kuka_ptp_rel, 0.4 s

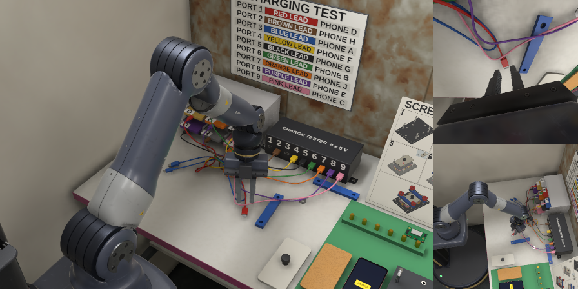R joints 4 50 82 -10 61 154, 494 -63 50, -24 -13 -96, 46 -89 1, 23. Torso joints 505. Base. Camera -325 -537 980, 65 44 -62, 55 -83 -2

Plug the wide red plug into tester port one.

PTP_REL {A1 0.05, A2 3.57, A3 -0.38, A4 -0.22, A5 -3.03, A6 1.02}
